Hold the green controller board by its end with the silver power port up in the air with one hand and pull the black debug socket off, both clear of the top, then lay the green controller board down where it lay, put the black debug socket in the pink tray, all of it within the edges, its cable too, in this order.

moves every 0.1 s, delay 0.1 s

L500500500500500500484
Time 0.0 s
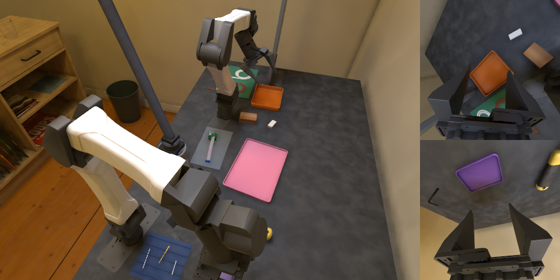C545 R507649298538591481546499589075 L561639469552582474416542465075

L500498499502502501500
R501499499 L499495498504506502477
L499489495507511503500
L499483493511516504484
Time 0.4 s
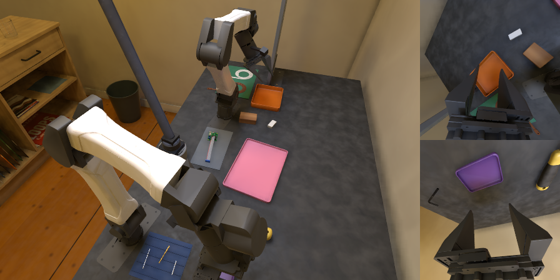C545 R507649298538591481546499589075 L561639469551582473415541466043

L500475491515520504500
L500472490518522504500
L500471489519523503500
L501470489521523502500
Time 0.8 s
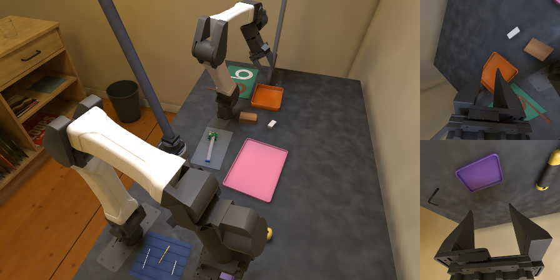C545 R507649298538591481546499589075 L562633466545585475411543486027

L504471491521522500500
R501499499500500500493 L506472493522521498500
R502499505500497499500 L508472494522520496500
R503500515500492498491 L510472494522519495500
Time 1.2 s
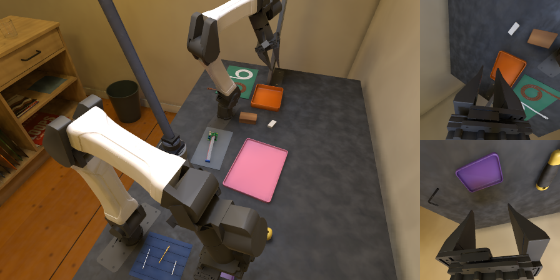C545 R507649298538591481546499589068 L564625463542589481412545515027

R504501529501486497500 L511469492522519493500
R504504545501479496493 L512466490523519491500
R502507561502475495500 L513465489522519490500
R500508571503473494500 L513464487522518488500
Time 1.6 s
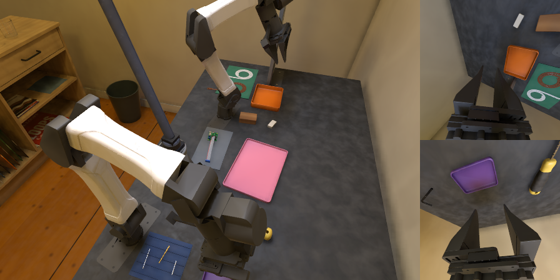C545 R508649304540590485538499592055 L566617459545589488421546540027

R501509576504472494500 L512464486521517487500
R502509577504472494500 L512464484520517487500
R503509577504471494500 L512462481519517485500
R503508576504472494500 L513462479518517484500
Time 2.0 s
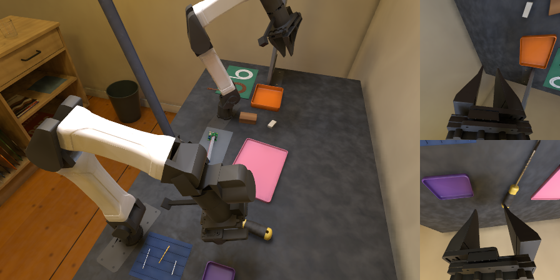C545 R507652324545589498512496599055 L569608454553585493437545563027

R502510576503472496500 L512462476517517483500
R502514577503472497500 L510462473516517483500
R505512578503472497500 L508461470515518482500
R510508579503472496500 L507460469514517481500
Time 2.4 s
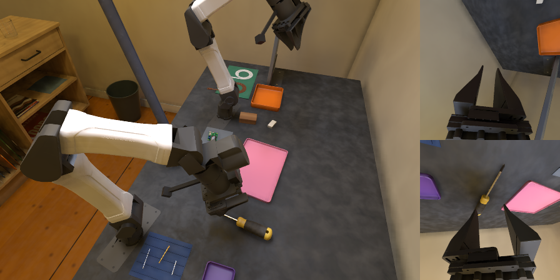C545 R507654345546588513484494598055 L570599445562578491458542580027

R512507578503472495500 L503461467513517480500
R513506579503472494500 L499462464513517480500
R513502581504471492500 L494464462512517480500
R513499584505470490500 L490465459511517480500
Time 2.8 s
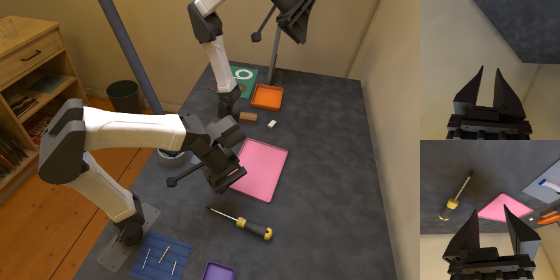C545 R507658364540588525458493591055 L570589434571568484484538591027

R512499586505469490500 L486468459510517480500
R509500586505467491500 L481471459510517481500
R507501585505467492500 L475474459510517481500
R507501585506466492500 L470476457509517481500
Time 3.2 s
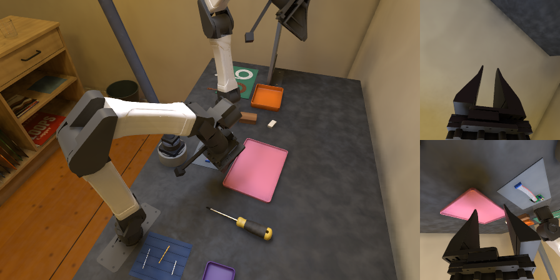C545 R507660385536586537436494576055 L565580420577557471512532594027

R506501585506466493500 L465476455507516480500
R505502585506465493500 L462476453504516480500
R502504584505465494500 L457475453501515480500
R499506581504464495500 L452473454498514480500
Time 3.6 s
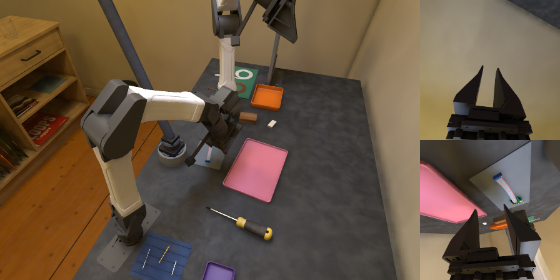C545 R508662405528583548417495556055 L554575405576546455538524589027

R496507577503464496500 L448472456495513481500
R496508574503464496500 L445470457491512483500
R496507565502467497500 L450476461491510486500
R495507553501473498500 L459482466492507489500
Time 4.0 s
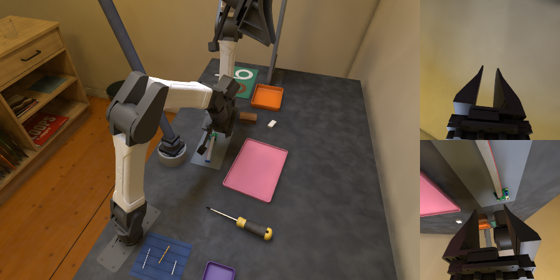C545 R508663426516581557405498530055 L538570392573535441557517580027

R494507536500479499500 L474487475494503491500
R494506521 L487490484
L495493490
L499494494497499497500
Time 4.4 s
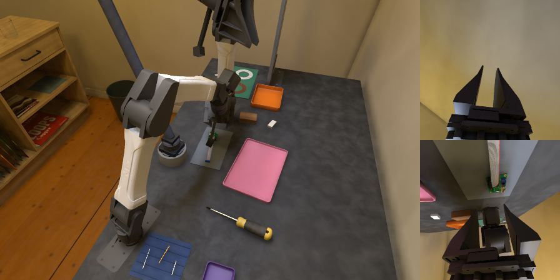C545 R508664436508579560401500513055 L529568385571528435563516576027

hold
hold
hold
R495501502501500501500
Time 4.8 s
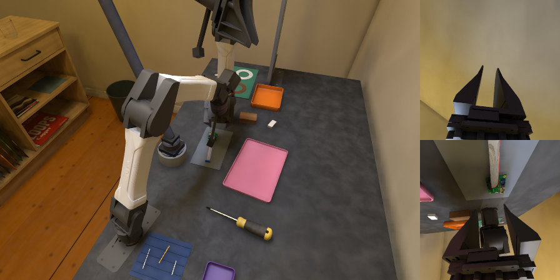C545 R507664436507580560401500511055 L529567384572526436562517576027

R494500501502502500500
R492503499503504499500
R490507497504505498500
R488508496504505498500
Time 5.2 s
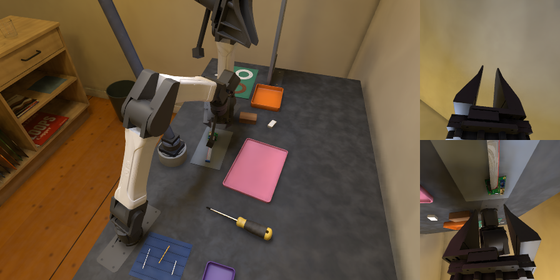C545 R507666436507580560401499512055 L529567384572526435563517576027

R489504499506505497500
R493497504508505496500
R496494507
R498492507
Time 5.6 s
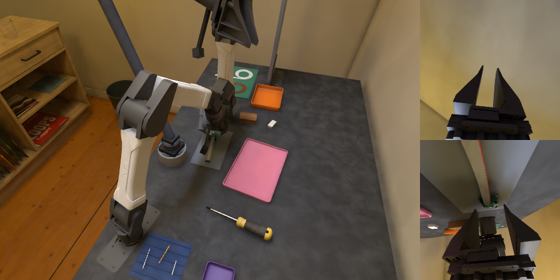C545 R503670433508580560401499515055 L529567384572526435563517576027

hold
hold
hold
R501502504502500497500
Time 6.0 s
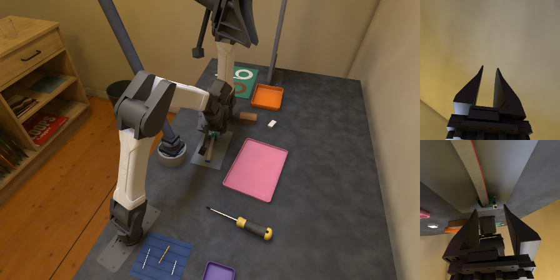C545 R502671434510578562401499517055 L529567384572526435563517576027

R502512503500499497495
R502518503499498496500
R502521502497497496496
R500526499495497498500
